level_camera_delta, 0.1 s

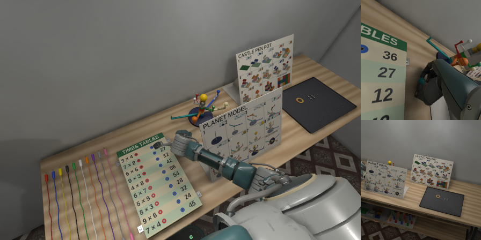R 5 791 413, 9 100 -1, -1 1 100, 6, tips 18 31 106, 18 61 108, 6 43 69, -10 41 62, -21 40 56. Base. Head -26 54. Camera 790, 0 81 59, 100 0 0

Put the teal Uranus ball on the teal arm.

R500497500500504500498t500501499i500498499m500500501r500500499l500501499 B500500500
